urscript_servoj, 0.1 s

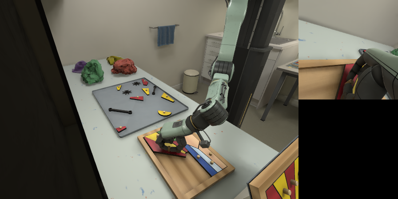R joints -33 25 68 -42 -89 82, 640 200 29, 4 -8 -100, 64 -76 8, 0, tips 23 42 128, 25 67 130, 8 54 76, -14 51 67. Torso joints 706. Base. Camera 940 547 566, -44 -73 -53, -85 52 -2
servoj([-0.5786, 0.4331, 1.1891, -0.7269, -1.5487, 1.4330])
rq_move(255)
set_thumb([0.023, 0.042, 0.128])
set_index([0.025, 0.067, 0.130])
set_middle([0.008, 0.054, 0.076])
set_ring([-0.014, 0.051, 0.067])
set_torso([0.706])
set_base([0.000, 0.000, 0.0000])

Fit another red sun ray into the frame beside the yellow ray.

servoj([-0.5733, 0.4295, 1.1858, -0.7268, -1.5393, 1.4346])
set_thumb([0.024, 0.049, 0.125])
set_index([0.026, 0.060, 0.126])
set_base([0.000, 0.000, 0.0003])
